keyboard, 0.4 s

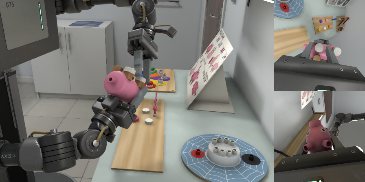R -9 306 723, 52 -42 74, -82 0 58, 65. L 17 270 726, -3 72 -69, -45 -63 -64, 45. Camera 1305, 0 40 92, 100 -1 0

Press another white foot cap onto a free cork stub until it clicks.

R> x10 L> d12 r2 w29 i3 l3
